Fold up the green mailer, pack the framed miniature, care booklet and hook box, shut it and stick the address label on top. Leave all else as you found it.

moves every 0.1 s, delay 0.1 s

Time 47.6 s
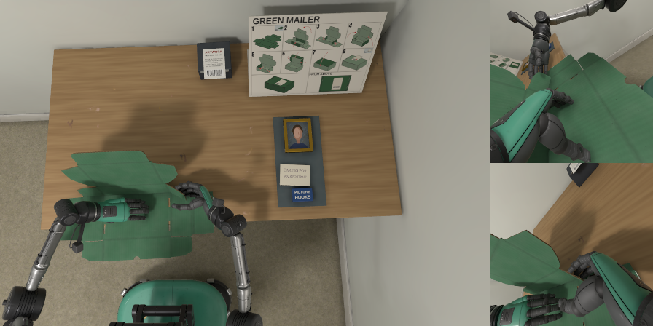C580 R447762267402519497507549587053t515513624i521581625m504582625r488581622l472583609e502768166 L403780251503600494401503489096t517510622i524405627m503393624r487393622l472396602e336757187

R473492486501508495500m500498500 Lm501502502
R470494491500511493500 Lt500499500i499502500m502502502
R468496497499514491500 Lt500499500i499501500
R467497503497517488500i499498500 Lt500499500i498499500
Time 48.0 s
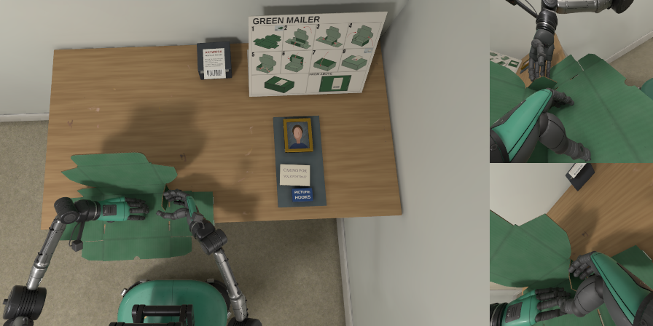C580 R436759262404527511523547585053t515513624i521581625m504580625r488581622l472583609e502770161 L403780251503600493401502489094t517509623i524407627m503392625r487393622l472396602e337757188

R470499508495518488500 Lt501499500m502503502
R474501511494518488500m500501500 Li497498500
R480503512495515490500 Lt497499500i497498499
R484505512495511491500 Lt501500500m502504502
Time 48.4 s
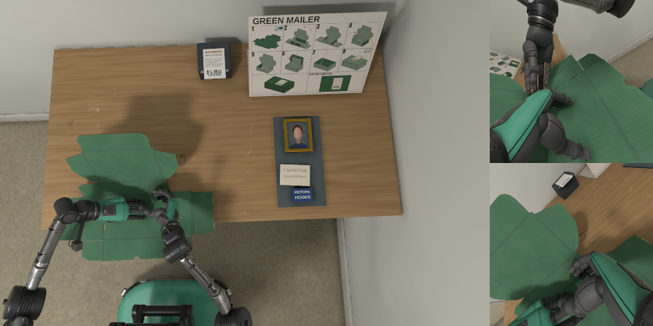C580 R425759265416544532551546573052t515513624i520579625m504580625r488581622l472583609e494771168 L403780251503600493401503489095t518509623i521405627m503392625r487393622l472396602e337757188

R487507512495509492500 Lt500499500i499497499
R488507512496509493500 Li501493499
R488507512496509493500i501501500 Lt500501500i501491498m502504501
R488506512495508492500i501501501 Lt496503500i501493498
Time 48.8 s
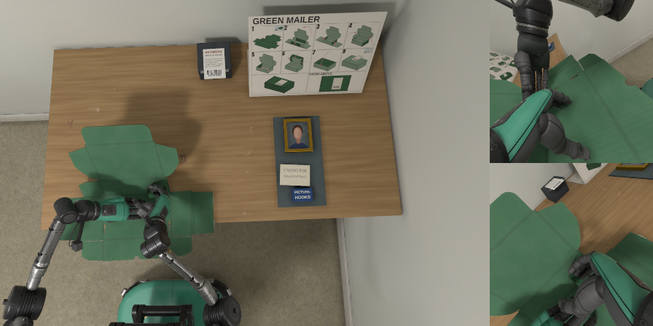C580 R420762271426554540566543562052t515513624i520579625m504581625r488581622l472583609e485769176 L403780251504600493401503489096t517508623i520399626m504393625r487393622l472396602e337757187

R491504509496506494500 Lt497504501
Ri500501500 Lt498503500m502505502
R499501501i500501500 Lt499502500
Lt501502500
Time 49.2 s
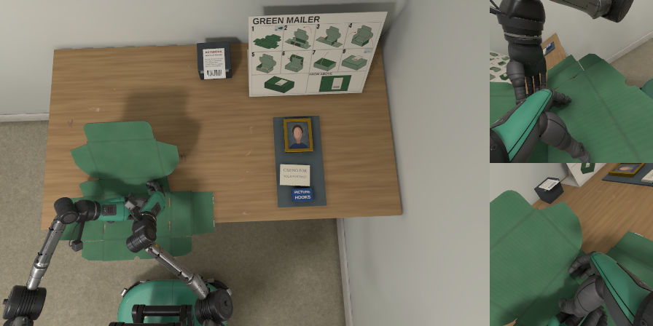C580 R417763274433561543573541555052t515513624i521580626m504581625r488581622l472583609e478766182 L403780251503600493401503489096t515512623i521397625m504393625r487393622l472396602e337757188

Ri500501500 Lt500501500
hold
hold
R500501501 Lm502505502
hold
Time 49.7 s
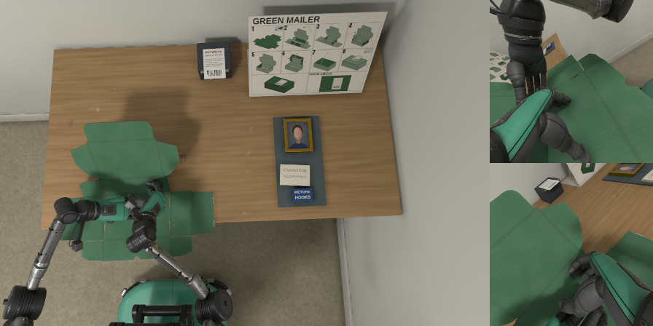C580 R417763273433561543573541555052t515513624i521581626m504581625r488581622l472583609e478766182 L403780251503600493401503489096t515513623i521397625m504393625r487393622l472396602e337757188

R500501501 Lm502506502
hold
hold
R513496494501492508500i500500499e521505488
R527492487502483516500t500503500i500497500m500497500r500497500l500496500 Lm502506501
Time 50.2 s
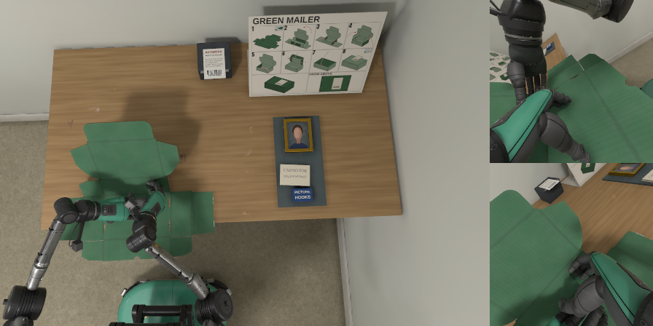C580 R417763273432560542571542556052t515513624i521581626m504581625r488581622l472583609e478766182 L403780251504600493401503489096t515513623i521397625m504393625r487393622l472396602e337757187

R536490486502479519500t500508500i500492500m500492500r500492500l500494500
R537491489502479519500t500504500i500499500m500499500r500494500
R540494495501479517500t501514498i500493499m500497499r500495500l500495500 L499508498t500499500
R542498500502479515500t502525493i499487497m500494498r500496500l500495500
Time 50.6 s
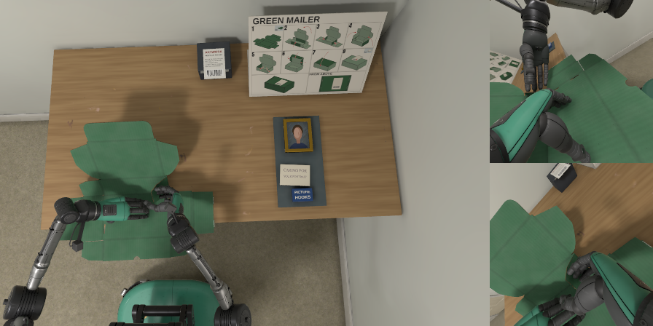C580 R431759267410539520540555573043t515519624i521576625m504576625r488574622l472577609e493769172 L403780251503600493401503489096t515513623i521397625m504393625r487393622l472396602e337757187

R538500500508481511500t500499500i500499500m500498500r500498500l500497500 L499509498
R531501498515483506500t499495502i500499501m500497501r500497500l500497500
R521503493522485500500t499493503m500501501 Lt500498501m502507502
R513503490527486496500t501513498i500493499m500497500r500499500
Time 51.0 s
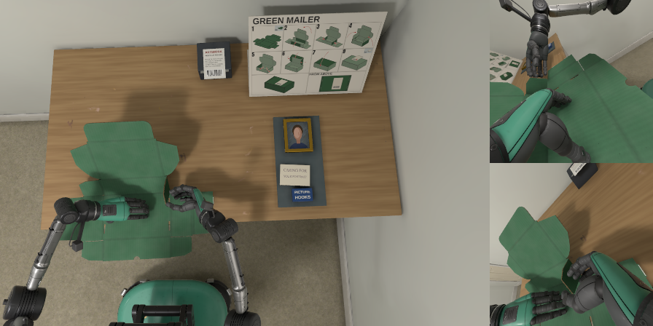C580 R445758266403526498511546588033t515524624i521571625m504573625r488571622l472573609e501768167 L403780252504600493401503489096t515513622i521397625m504393625r487393622l472396602e337757187

R510503488529487495500t499500500i500500501m500500501
R510503488530487495500i500501500m500498500 Lt499497500
R510503487531487495500t499491501
R509503487531487495500
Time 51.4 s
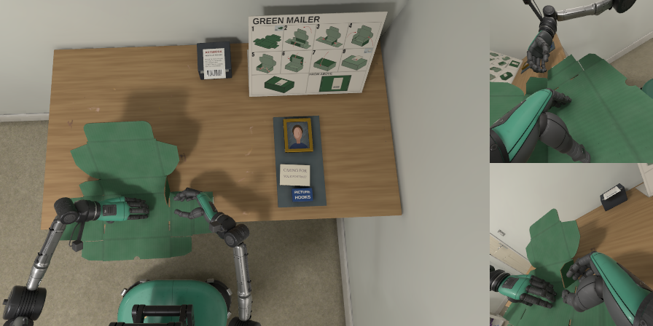C580 R449760260407535493494505600029t515527624i521569625m504571625r488571622l472572609e502771160 L403780252504600493401503489096t515513623i521397625m504393625r487393622l472396602e337757187

R509502488530487496500m500499500 Lm502508503
R509502488530487496500 Lt500498501
R509503487531487495500
R509504487531487495500 Lt501497501
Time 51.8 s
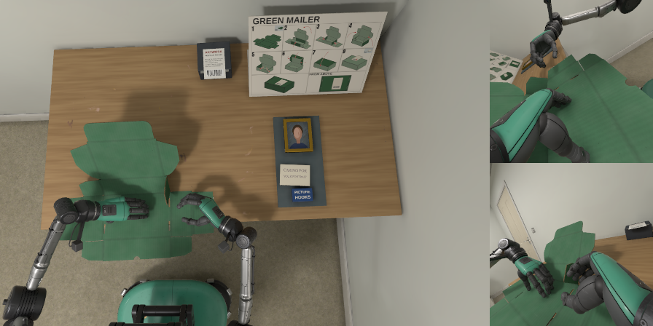C580 R453761254411544494475463590031t515524624i521570625m504570625r488571622l472572609e500774156 L403780252504600493401503489096t515512623i521397625m504393625r487393622l472396602e337757187

R510503487530487495500
R510502487530487495500 Lt501497500
R509503487530487495500 Lt501497500
R509503486530487495500 Lm502508502
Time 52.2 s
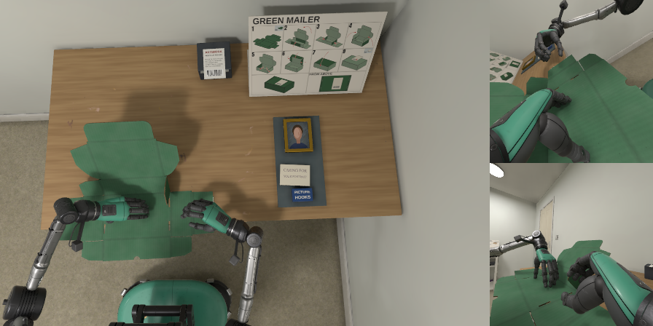C580 R458762249415553500457431559031t515524624i521570625m504570625r488571622l472572609e498774157 L403780252504600493401503489096t515511623i521397625m504393625r487393622l472396602e337757187

R508503484529488495500
R507504482526490496500
R504506476521494498500
R500508469516498499500
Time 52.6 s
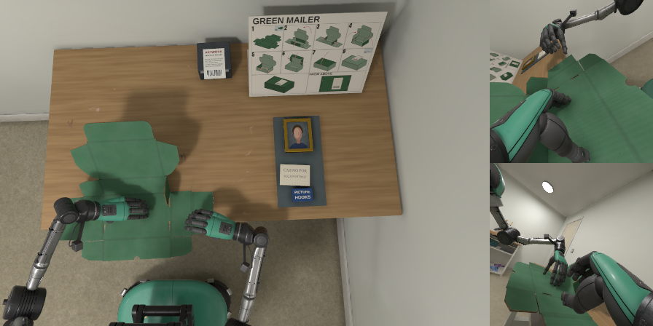C580 R461764242418556509446418521031t515524624i521570625m504570625r488571622l472572609e497774157 L403780252504600493401503489096t516510623i521397625m504393625r487393622l472396602e337757187

R496510460510502501500 Lm502509501
R493511455505506503500
R490513452502509504500
R488514453501510505500e479504434
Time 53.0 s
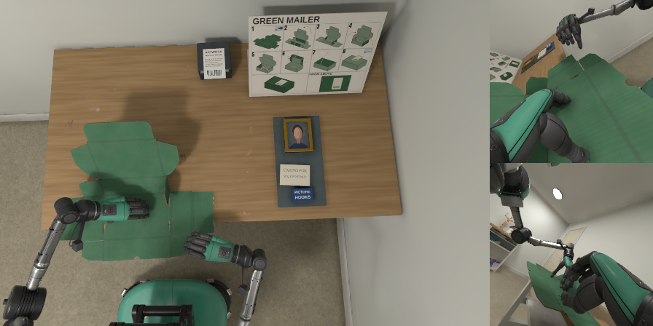C580 R459768225418552522449415512031t515524624i521570625m504570625r488571622l472572609e493780140 L403780252503600493401503489096t516510622i521396625m504393625r487393622l472396602e337757188

R484518459501510505500e485496435 Lm501509502
R480523466502511506500e489489440
R475529476502512506500e490486449 Lt500498501m501509503
R472533484503513506500e491486460 Lm502509503
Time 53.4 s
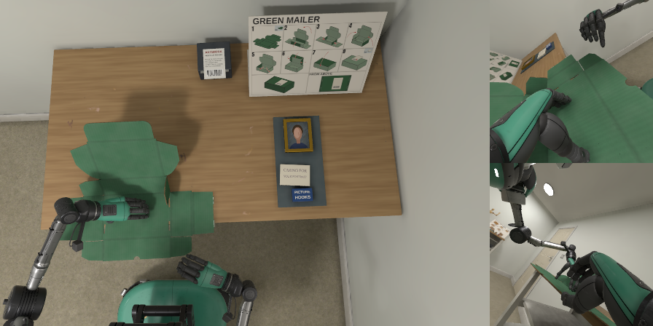C580 R452776209419545536458411517031t515524624i521570625m504570625r488571622l472572609e486779113 L403780251503600493401502489096t515510622i521396625m504393625r487393622l472396602e337757188

R468536491503513506500e491489472
R467536496503513506500e490493482 Lt500498500
R469530503502511504500e493498494
R473521510501508502500e498502503
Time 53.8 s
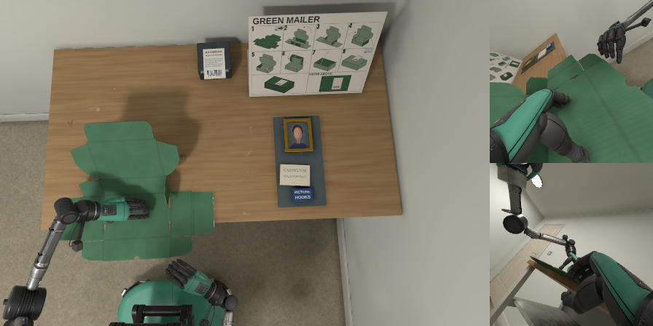C580 R439790206423536553470407520031t515524624i521570625m504570625r488571622l472572609e481774099 L403780251504600493401503489096t515510623i521396625m504393625r487393622l472396602e337757187

R478508516501505501500e505504510
R483499518500503500500e509505513
R490497512e507503509 Lm502510502
hold
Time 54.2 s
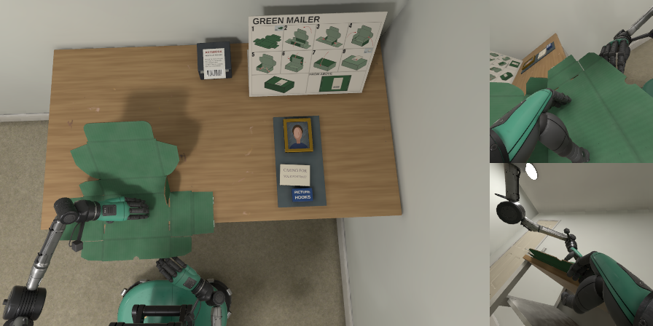C580 R430793212427534559473406521031t515524624i521570625m504570625r488569621l472572609e482776103 L403780251504600493401503489096t515510622i521396625m504393625r487393622l472396602e337757187

hold
R500500502r499502500
hold
hold
R500491503498498498500r499502500
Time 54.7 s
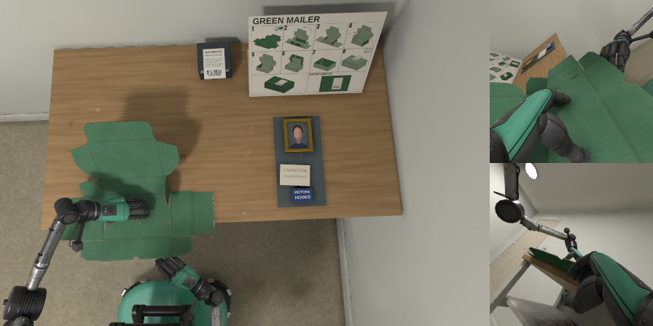C580 R430793213427534559473406521031t515524624i521570625m504570625r488569621l472572609e483776103 L403780251504600493401503489096t515510622i521396625m504394625r487393622l472396602e337757187

R501480505497495497500 Lt501498501
R502472508496492495500r498503501
R503469511494489492500
R504469515493486489500
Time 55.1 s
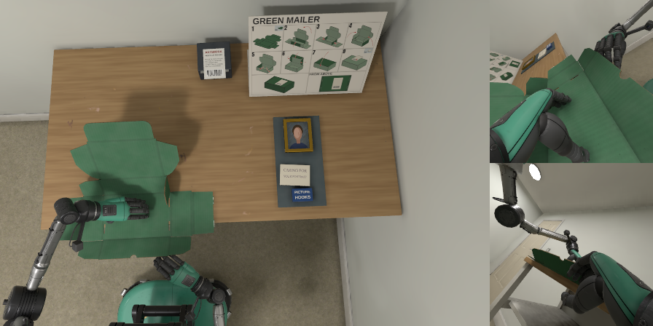C580 R430785214425540552467408522031t515524624i521570625m504570625r487570622l472572609e489775105 L403780251504600493401503489096t515510623i521396625m504394625r487393622l472396602e337757187

R504471519493485486500r500503500e560484550
R504475524492485484500r501501500l500502500e558477561
R504479528492486481500r501499499l499504500
R503484530491489478500
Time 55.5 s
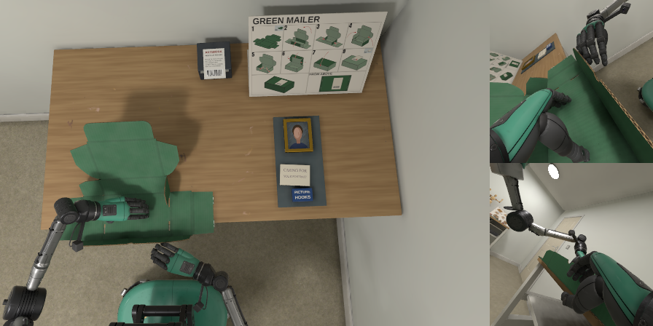C580 R432775221426560531444420523031t515524624i521570625m504570625r487572622l474570609e512769124 L403780251503600493401503489096t515509623i521396625m504394625r487393622l472396602e337757187

R501490532491493474500r500498500l497505501 Lt501499500
R500496530491498474500
R500501527492501477500l495504501
R499503520495502483500
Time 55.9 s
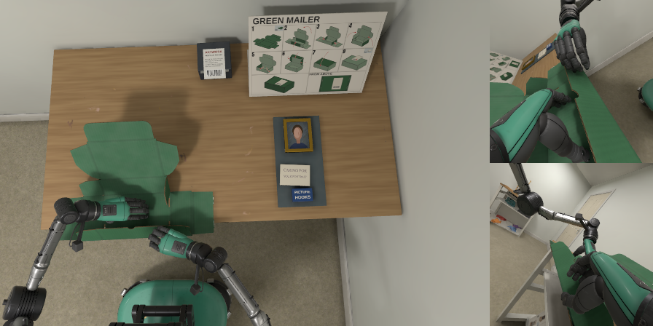C580 R433772232450585516419448526031t515524624i521570625m504570625r487570622l475574609e524756151 L403780252504600493401503489096t515509623i521396625m504394625r487393622l472396602e337757187

R499504514497502489500
R500504508498502494500l500498500
R501505506r498502501l501498499
Rr498503501 Lm504509501
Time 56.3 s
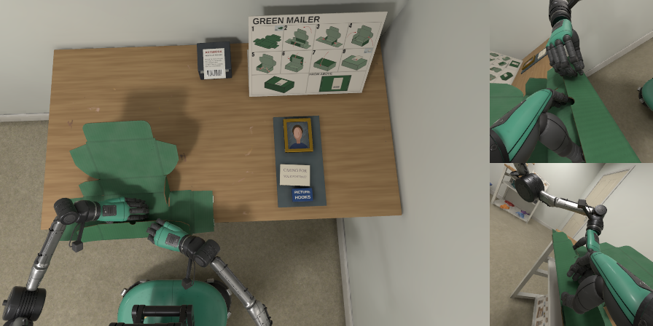C580 R433773236463592513413461529031t515524624i521570625m504570625r489569621l471574610e523752160 L403780251503600494401503489096t515509623i521396625m503394625r487393622l472396602e337757187

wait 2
Rr497503501 Lm503508502
hold
Rr497504502
Rr497504502 Lt502499500m502507502
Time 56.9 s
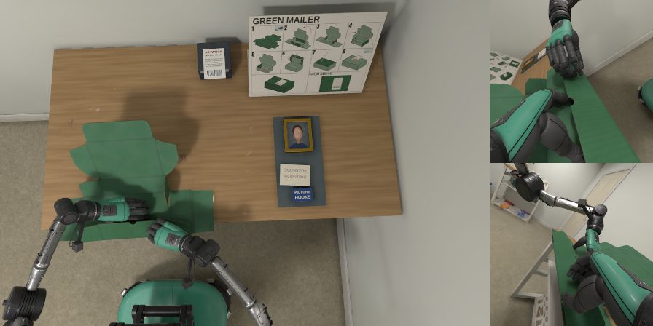C580 R433773236463592513413461529031t515524624i521570625m504570625r488569621l472573609e523752160 L403780251503600493401503489096t515509623i521396625m505395625r487393622l472396602e337757187

hold
Rr496504502
hold
Rr496505502 Lm502507502
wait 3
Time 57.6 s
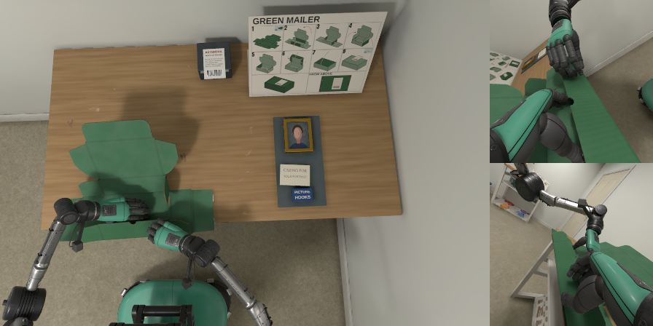C580 R433773236463592513413461529031t515524624i521570625m504570625r487570621l472573609e523752160 L403780251503600493401503488096t515509622i521396625m504394625r487393622l472396602e337757187

Lm503506502
Rr497506502
hold
hold
Rr498506502
Lt502499500
hold
Rr498507502
hold
Rr497507502 Lm503506502
hold
Lm503505502
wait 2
R503503490503498512500
R506503477507497525500
R506505468509500529500
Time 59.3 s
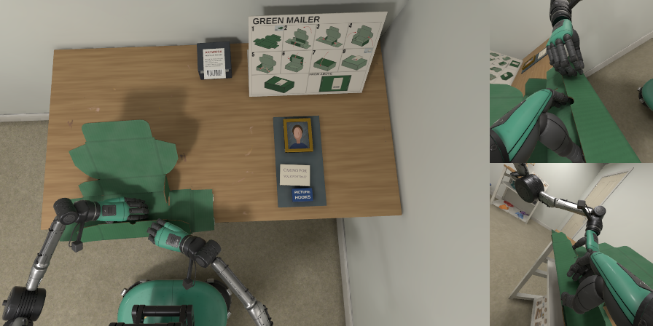C580 R434773235458589515415455527031t515524624i521570625m504570625r486573623l472573609e524753157 L403780252504600493401503488096t517508622i521396625m504394625r487393622l472396602e337757187

R507508469509505526500r500500499 Lt499500500
R515509477507511514500r502495499l500499501
R524509487505516501500r503495498
R528508494504516493500r502495499 Lm502504502
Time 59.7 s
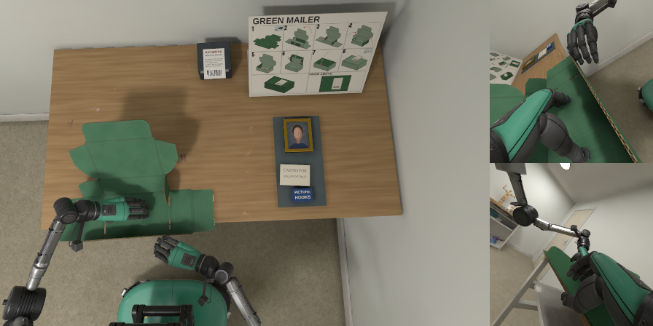C580 R436774223432568529436427524031t515524624i521570625m504570625r485575623l473573609e523760132 L403780252504600493401503488096t517508622i521396625m505394625r487393622l472396602e337757187

R528507499503514491500 Lt499499501m501504502
R523504507503508493500r500499500 Lt498499501
R516501516503500495500 Lt498499500
R509498526502491496500
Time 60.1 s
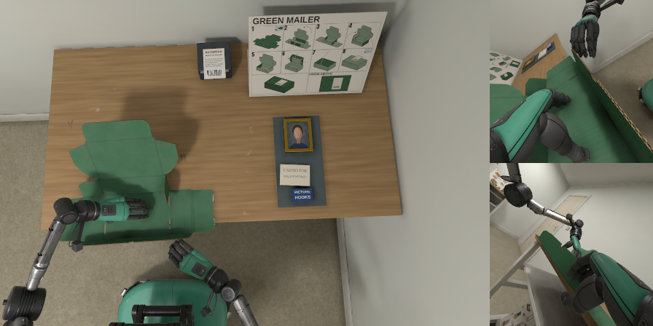C580 R448776223446572544435431532031t515524624i521570625m504570625r487570622l473572610e526754121 L403780251504600493401503488096t516508623i521396625m504394626r487393622l472396602e337757187

R502494532501485498500l500501499 Lm502504501
R497492534502482498500l499501499
R493492533502481498500 Lm502503501
R490492531502480497500
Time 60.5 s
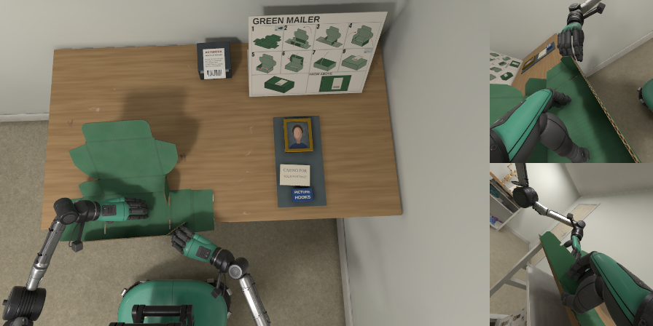C580 R449774235442573536427433517031t515524624i521570625m504570625r488569621l473572609e524758138 L403780251504600493401503488096t516509622i521396625m504394625r487393622l472396602e337757187

R486492527502479496500
R480493517502476494500
R475494508502473492500m500503501
R474496499502475492500
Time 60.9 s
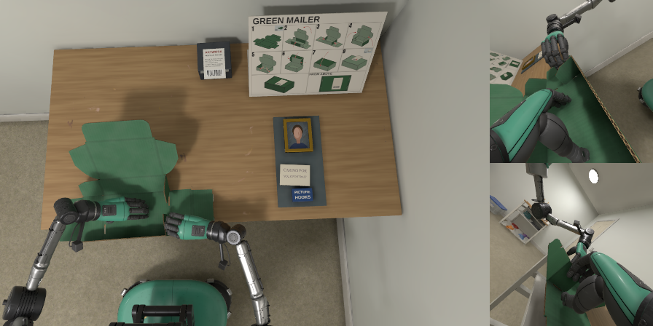C580 R444771244437576519422438491030t515524624i521568625m504569625r487570622l472573609e516759162 L403780251504600493401503488096t516508622i521396625m504394625r487393622l472396602e337757187

R476499492502478492500i500503501m500501500 Lm502502501
R480502487502482493500m500499500e489493520
R484502486502486494500i500503501
R490502491
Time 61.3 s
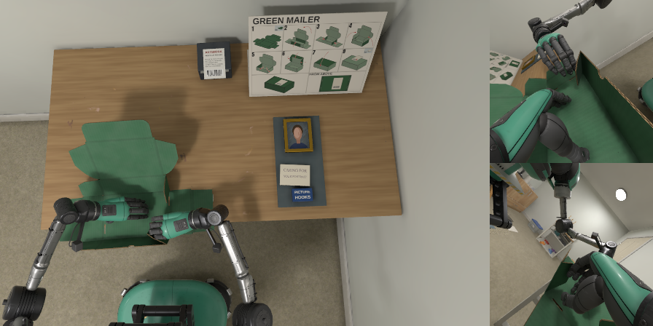C580 R434771241443582502423447463031t515524624i521569625m504571625r487570622l472573609e508756176 L403780251503600493401503488096t516508622i521396625m504394625r487393622l472396602e337757187

R496501497501498499500
hold
hold
Lm501502502
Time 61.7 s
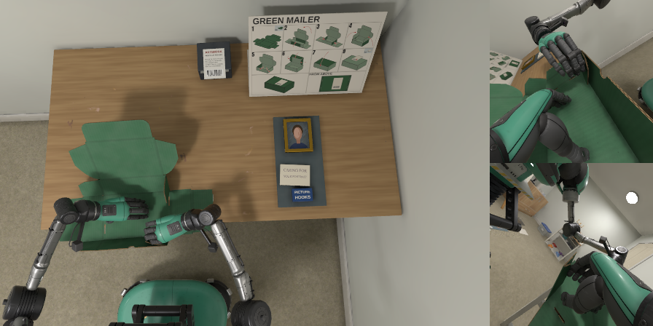C580 R432771238445584499424451457032t515524624i521571626m504570626r487570622l472573609e507756178 L403780251503600493401502488096t516508622i521396625m504394625r487393622l472396602e337757187

hold
Ri501500500
hold
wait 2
R514499508498512505500
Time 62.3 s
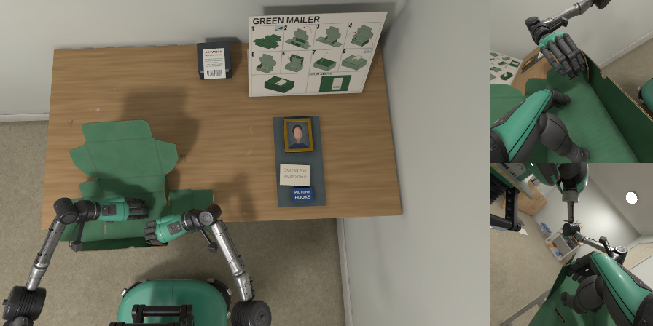C580 R432771238445584500424450457032t515524624i521571626m504570626r487570622l472573609e507756178 L403780251504600493401503489096t516508622i521396625m504394625r487393622l472396602e337757187

R528497513496524509500
R535499507496530510500i500499499 Lt498500500
R536502498497531510500t500497501i499503499m500503500r500503500l500503501
R538503487497529511500t500491501i499509500m500509500r500509500l501507500
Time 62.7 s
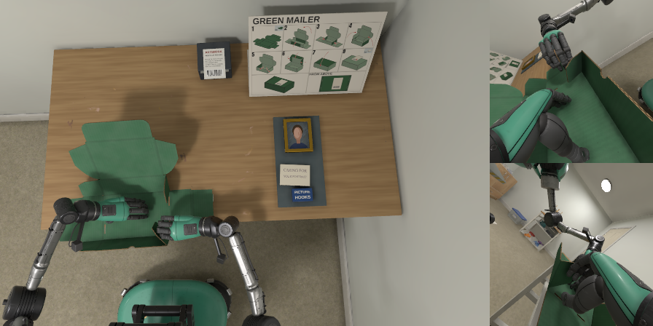C580 R442770242438577515421440486031t515524624i522570625m504570626r487570622l472573609e515758166 L403780251504600493401503489096t516508622i521396625m504394626r487393622l472396602e337757187

R541502480496524513500t500490500i500510500m500510499r500510500l501507500e525497433
R545500475496517516500m500508500l500507500e514498439
R548498475496511519500e502504448 Lm502502501
R547500478498507521500i500501500e491510459 Lt499500500
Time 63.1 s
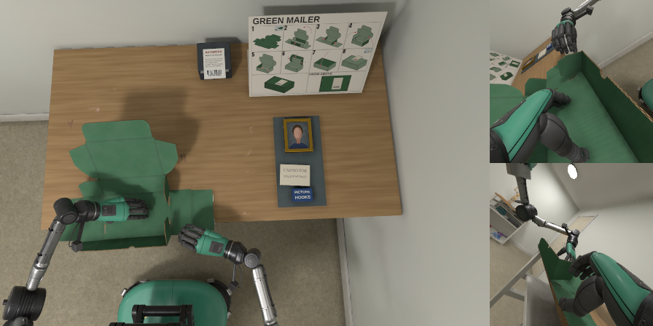C580 R460770233431565532435425513051t515514624i521580625m504580625r487580622l473582609e525758140 L403780251504600493401503488096t515508622i521396625m504394626r487393622l472396602e337757187

R544506484500506520500e480520472
R537517492504505517500e471527488
R529528499508503515500e465531504
R520535504510502513500e464529516 Lm502501501
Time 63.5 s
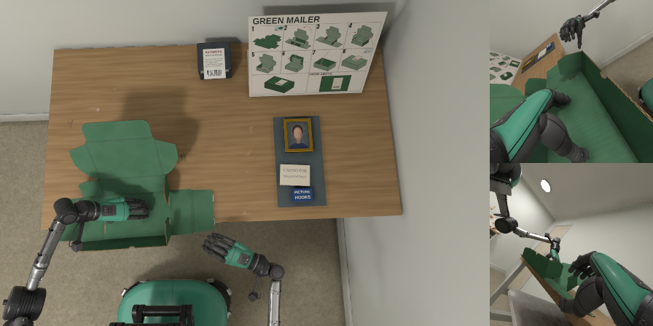C580 R477773228419544540458410514052t515513624i521581625m504581626r487581622l472583609e518765127 L403780251503600493401503488096t515508622i521396625m504394625r487393622l472396602e337757187

R512541506510502511500
R504544506509502508500
R498543505508502507500 Lt500500501
R491538508506502505500
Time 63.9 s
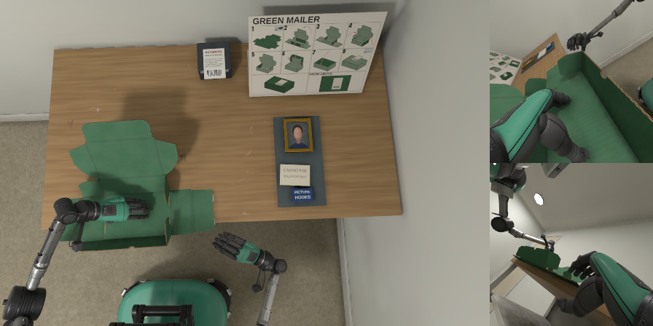C580 R481789230416525547473404502052t515513624i521581625m504581626r487581622l472583609e505775135 L403780251503600493401503488096t515508622i521396625m504394625r487393622l472396602e337757187

R486531512505502504500
R481517517
R480503520501499499500 Lt500500499
R486487516500497498500
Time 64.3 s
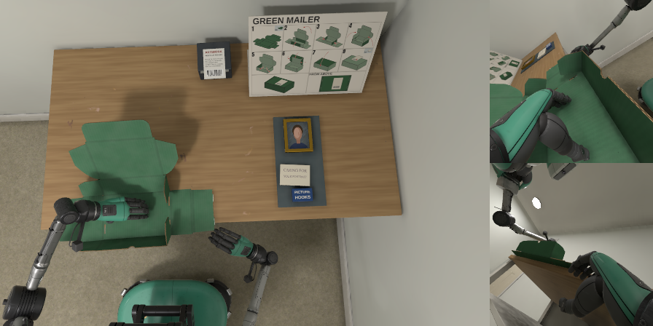C580 R475799235415517551478402497052t515513624i521581625m504581626r487581622l473583609e497777146 L403780251503600493401502489096t515508624i521396625m504394625r487393622l472396602e337757188

R494476508500497497500e508497497
R500469504500496496500e513496491
R501467504500495495500e514495494
R499467505498494494500e515494499
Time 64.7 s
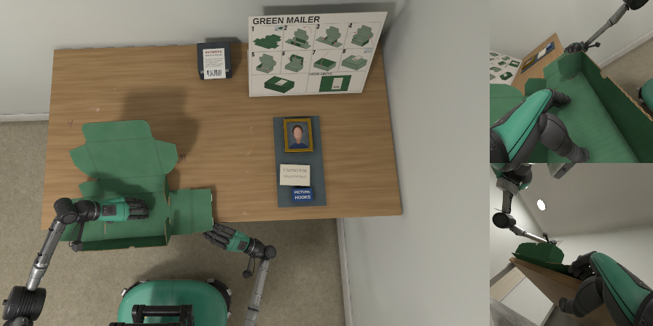C580 R472788238414521546474404495052t515513624i521581625m504580626r487581622l473583609e499776146 L403780251503600493401502489096t515508622i521396625m504394625r487393622l472396602e337757187

R497466506496492493500
R494467509495492490500
R491469513494492488500
R486472514494492487500 Lt501500500
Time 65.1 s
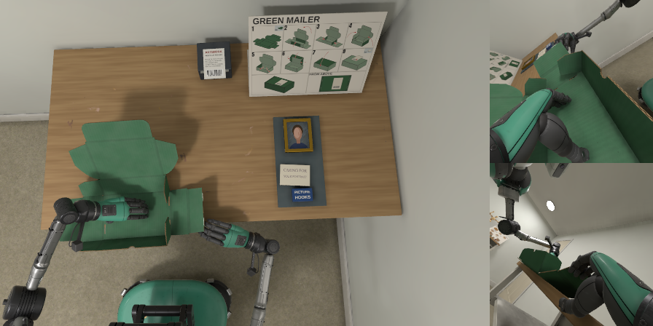C580 R470775241413535535462408497052t515513624i521581625m504580625r487581622l473583609e506773147 L403780251503600493401502489096t515508622i521396625m504394625r487393622l472396602e337757187

R481475514494493488500
R477478514493494490500
R475480514492495492500e506487521
R473483513492495493500 Lm501501502
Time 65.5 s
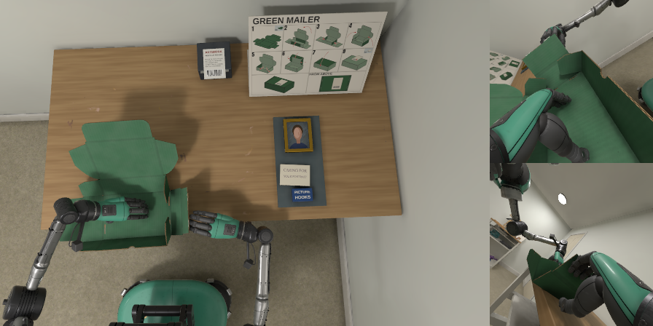C580 R462765246417552522447415501052t515513624i521581625m504580625r487581622l473583609e511767156 L403780251503600493401502489096t516508622i521396625m504394625r487393622l472396602e337757187

R472485511493494495500m499502499
R471488510494493497500m500501499
R472491509495492499500
R473496507497493502500m500499500
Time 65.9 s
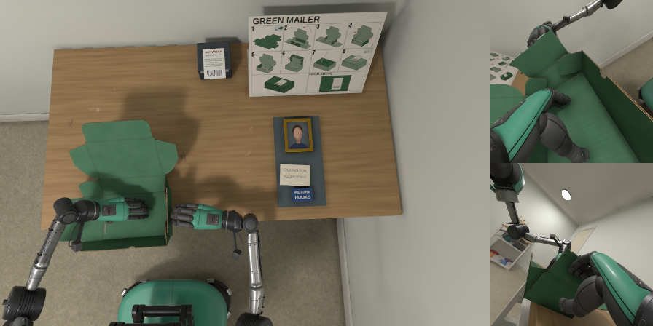C580 R450760250420559508441419503052t515513624i521579625m504581625r487581622l473583609e510763165 L403780251504600493401503489096t516508622i521396625m504394626r487393622l472396602e337757187

R475500506499493504500m500499501 L500510498498501503500m501501501
R476503505500493506500i500502501
R478504506500494506500
R485503504500497504500
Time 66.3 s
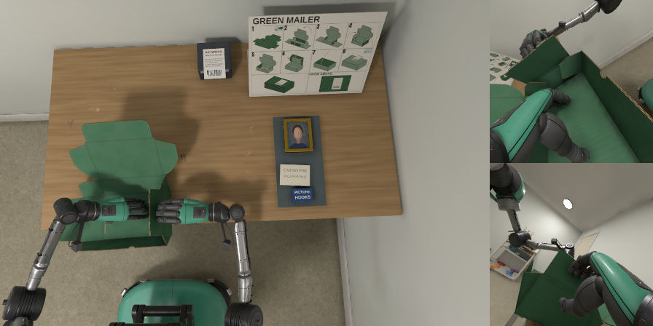C580 R440759251416553498447415499052t515513624i521579625m504580625r487581622l473583609e502763174 L403780251504600494401503489096t516508622i521396625m504394626r487393622l472396602e336757187

Ri499502500
hold
R500501501
Ri500502500
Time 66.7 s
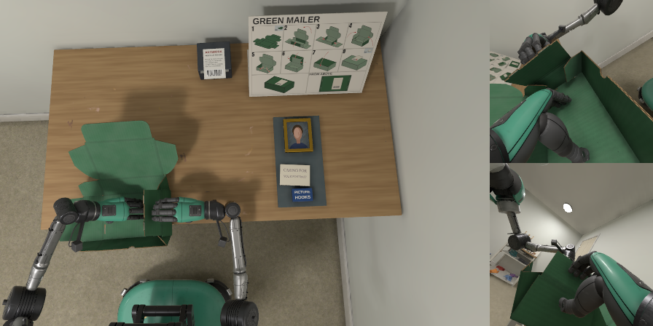C580 R437759252414551497449414498052t515513624i521580626m504580626r487581622l473583609e499763176 L403780251504600494401503489096t516508622i521396625m504394625r487393622l472396602e336757187

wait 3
Ri500501500
hold
Lm501501500
hold
R512498501500501498500i500500499
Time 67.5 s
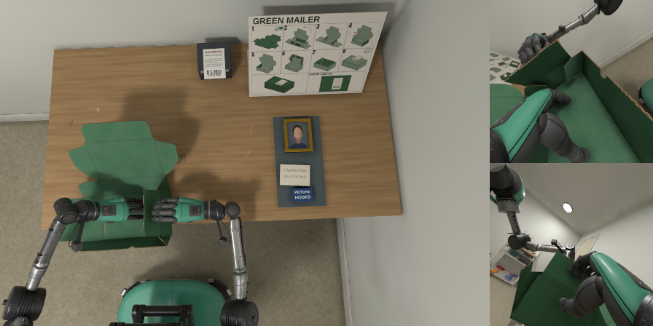C580 R437760252414552497449414498052t515513624i521581626m504580626r487581622l473583609e499763176 L403780251503600493401503489096t516508622i521396625m504394625r487393622l472396602e336757187

R528493501500503495500e521492494 Lm502501501
R539490501500505493500
R541489500499505492500t500499500i501501500m500501500r500501500l500501500 L500509498m502501502
R539486500499506491500t500493500i501508500m500507499r500507500l500507500 L500501498
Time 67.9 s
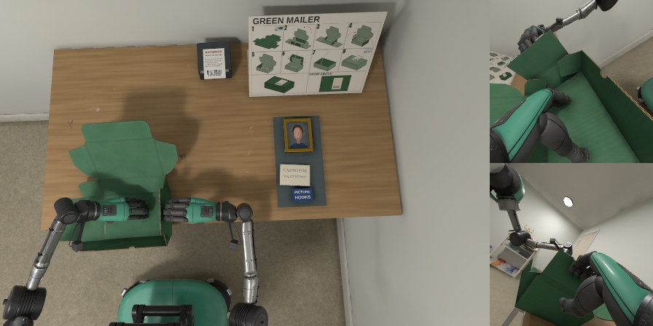C580 R450757252418558501442418501052t515513624i521580625m504580626r487581622l473583609e505761174 L403780251503600493401502489096t516508622i521396625m504393624r487393622l472396602e337757188

R536482499499508489500t500488500i501514500m500512499r500512500l500511498 L500489498
R529474496498511485500t500483501i500513501m500516500r500516500l500513496 L499473498501501502500t500502501
R520466492496515480500t501485500i499515500m500518500r500517500l500510496 L496458497506500501500t499504501m499500500
R504468489494518477500t501487498i499509500l500507497 L493453496508498501500m499500499
